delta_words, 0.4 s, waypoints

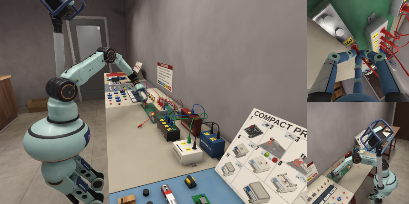R -80 425 1282, 44 77 -46, 58 -63 -51, 6, tips 0 -13 146, 9 6 146, -7 6 146. Base. Camera 499, 0 33 94, 100 1 0

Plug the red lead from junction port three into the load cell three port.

R down 18 away 1 tipleft 1 close 6t500500500i491495495m509495495 B500500500
